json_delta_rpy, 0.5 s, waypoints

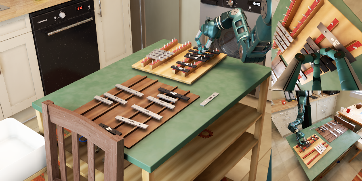R 655 -109 72, 34 28 -90, -68 -59 -44, 6, tips 0 3 146, 16 10 153, -10 6 153. Base. Camera -758 879 802, 80 -36 -48, -43 -90 -5

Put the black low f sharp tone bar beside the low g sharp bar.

{"arm": {"position": {"x": 0.1, "y": -0.1, "z": -3.9}, "grip": 0.00, "thumb": {"thumb_x": 0.0, "thumb_y": -6.9, "thumb_z": 3.7}, "index": {"index_x": -6.4, "index_y": -4.0, "index_z": -3.0}, "middle": {"middle_x": 7.0, "middle_y": -4.0, "middle_z": -3.5}}, "base": {"forward": 0.1, "left": 0.0, "turn_left": 0.0}}
